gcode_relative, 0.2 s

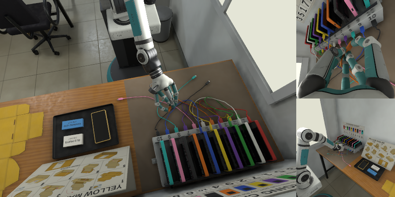R 695 149 936, 78 32 -54, -56 -3 -83, 0, tips 0 -9 148, 35 -12 146, 4 2 149, -5 8 148, -9 -3 148. Base. Camera 921 6 1599, -39 5 -92, 18 98 -2

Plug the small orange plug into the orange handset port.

G91 G1 X15.8 Y20.6 Z-1.5 A1.4 B-5.2 C6.0 S0.0
